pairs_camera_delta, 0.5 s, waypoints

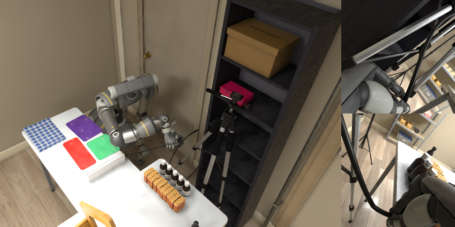R 16 217 1858, 7 72 69, 36 62 -69, 2, tips 12 29 106, 16 45 106, 3 43 105, -10 38 103, -23 40 92. L 66 227 2083, 0 68 -73, -98 -14 -13, 0, tips 12 -30 106, 18 -44 106, 2 -41 107, -10 -38 102, -23 -40 92. Camera 2293, 4 -75 -66

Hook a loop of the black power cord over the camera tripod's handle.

R: position x=-5 y=+16 z=-26 rotation rx=-0.9 ry=+2.6 rz=+0.7 grip=-2 thumb thumb_x=+3 thumb_y=+25 thumb_z=-9 index index_x=+0 index_y=-14 index_z=-5 middle middle_x=+1 middle_y=-7 middle_z=-3 ring ring_x=+0 ring_y=+0 ring_z=+0 little little_x=+0 little_y=+0 little_z=+0 | L: position x=+42 y=-98 z=-64 rotation rx=+8.0 ry=+6.8 rz=-7.5 thumb thumb_x=+2 thumb_y=-24 thumb_z=-9 index index_x=-2 index_y=+12 index_z=-5 middle middle_x=+2 middle_y=+8 middle_z=-5 ring ring_x=+0 ring_y=+0 ring_z=+0 little little_x=+0 little_y=+0 little_z=+0
